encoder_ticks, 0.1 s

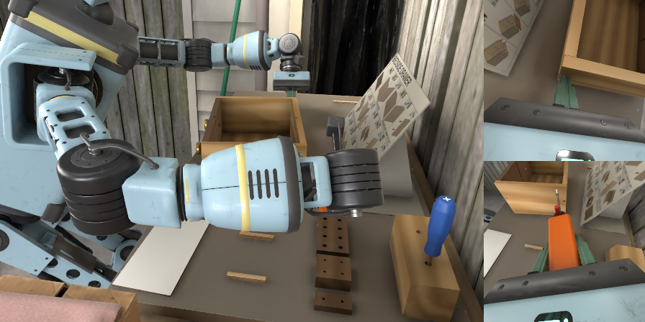R joints 110 79 -76 71 142 -86 80, 508 -476 177, 19 80 -57, 97 -8 21, 42. L joints 107 17 -61 51 100 -90 106, 645 85 104, -15 -58 -80, -97 26 -1, 0. Torso joints 345. Base. Camera 242 -1042 551, 19 87 -46, 98 -22 0
3304,2943,1179,2860,3666,1064,2963,42,3270,2243,1350,2623,3185,1027,3250,0,345,0,0,2048

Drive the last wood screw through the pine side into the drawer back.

3205,2962,1158,2862,3753,1133,2943,32,3269,2243,1350,2625,3185,1028,3251,0,345,0,0,2048
